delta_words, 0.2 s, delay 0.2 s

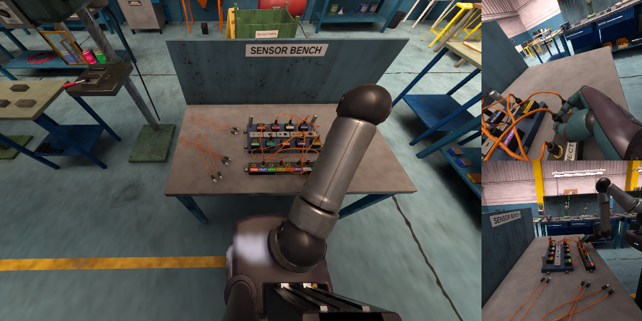R 393 690 433, -4 53 85, 100 4 2, 3, tips 15 34 125, 16 59 126, 7 45 64, -10 43 57, -22 42 52. Base. Head 0 57. Camera 763, 0 84 54, 100 0 0

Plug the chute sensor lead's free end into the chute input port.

R down 8 tipaway 1 tipleft 1 close 3t501508498i500492498m500500500r500500500l500500500 B500500500
